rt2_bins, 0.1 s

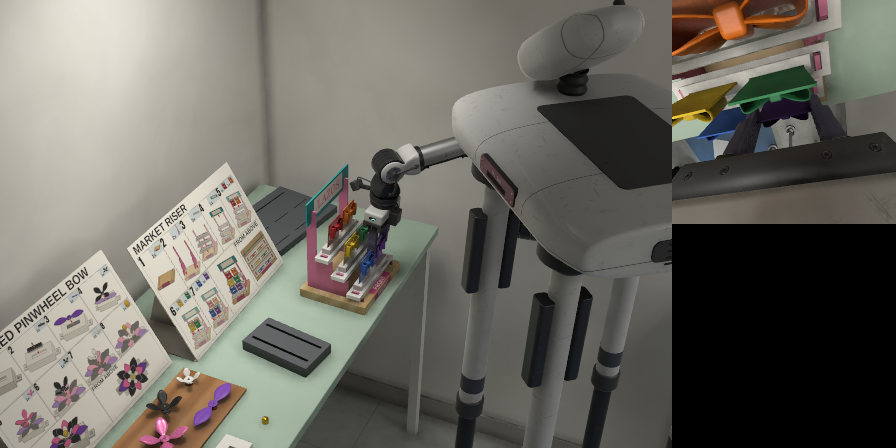R 596 214 891, 7 7 -100, 75 -67 0, 59. Base. Camera -1135 778 2113, 81 -22 -54, -26 -97 0

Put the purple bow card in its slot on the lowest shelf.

0 128 128 128 128 128 128 141 128 128 128
